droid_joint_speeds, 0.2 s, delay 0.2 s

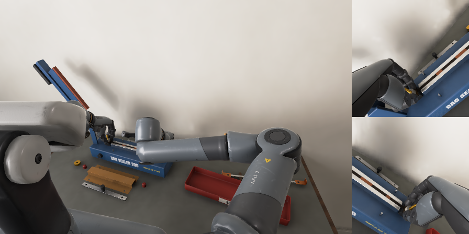R joints 90 48 -86 121 53 -85 106, 543 8 96, 4 0 -100, 99 -15 4, 10, tips 17 35 124, 25 60 125, 6 64 124, -13 40 64. L joints 28 69 -24 123 53 -71 36, 582 256 97, 5 3 -100, -97 22 -4, 9, tips 17 -35 123, 25 -60 125, 6 -60 125, -13 -40 63. Torso joints 529. Camera -59 -194 673, 82 19 -55, 22 -98 -2

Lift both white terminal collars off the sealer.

[0.17, 0.04, 0.18, -0.04, 0.28, -0.09, -0.15, 1.00, -0.004, -0.005, 0.000, 0.000, 0.000, 0.000, 0.000, 0.000, 0.000, 0.000, 0.005, -0.001, 0.18, 0.06, 0.12, -0.02, 0.25, -0.17, -0.06, 1.00, 0.000, 0.000, 0.000, 0.000, -0.005, 0.001, 0.000, 0.000, 0.000, 0.000, -0.005, -0.005, -0.001]
